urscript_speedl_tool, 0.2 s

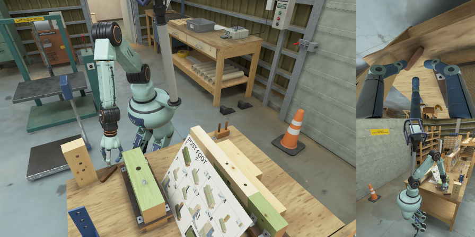R -353 770 720, -13 96 -23, 89 1 -46, 42, tips 0 -29 147, 25 14 146, -25 15 146. Base. Camera 845, -1 58 81, 100 2 0

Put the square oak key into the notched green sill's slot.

speedl(in_tool([0.001, 0.000, 0.001, 0.00, 0.00, 0.00]), a=5)
rq_move(180)
set_thumb([0.000, 0.000, 0.000])
set_index([0.000, 0.000, 0.000])
set_middle([0.000, 0.000, 0.000])
set_base([0.000, 0.000, 0.00])
